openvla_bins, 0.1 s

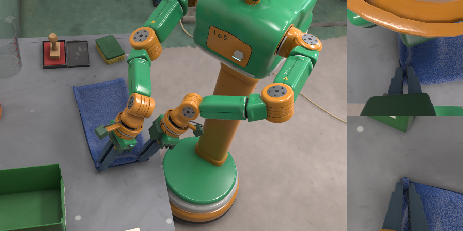R -191 130 1126, -49 67 55, -51 -74 45, 7. L -85 111 1156, -56 58 59, -28 -80 53, 7. Camera 1910, 11 -58 -81

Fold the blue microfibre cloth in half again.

129 123 119 126 131 127 16 129 123 118 128 129 127 2
